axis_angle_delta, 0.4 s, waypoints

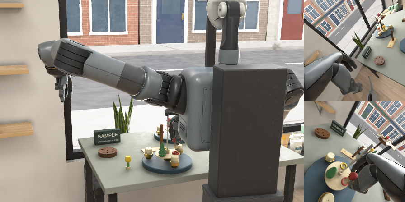R 420 74 115, 0 0 -100, 100 7 0, 24, tips 17 25 123, 25 65 124, 6 65 125, -14 42 56. L 459 529 312, 0 0 -100, -96 27 -1, 48, tips 17 -15 124, 26 -79 125, 6 -79 125, -13 -40 67. Base. Camera -1096 447 670, 96 -17 -24, -17 -98 1

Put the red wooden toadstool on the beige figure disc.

right position: 0.0 0.1 -2.0; rotation: -0.82 0.05 0.57 0.9; gripper: 1.0; thumb: 0.1 0.9 -0.2; index: 0.0 -0.5 -0.1; middle: 0.0 -0.5 -0.2; ring: 0.0 0.1 0.0
left position: 0.0 0.0 0.0; gripper: 4.8; thumb: 0.0 0.0 0.0; index: 0.0 0.0 0.0; middle: 0.0 0.0 0.0; ring: 0.0 0.0 0.0
base: 0.0 0.0 0.0
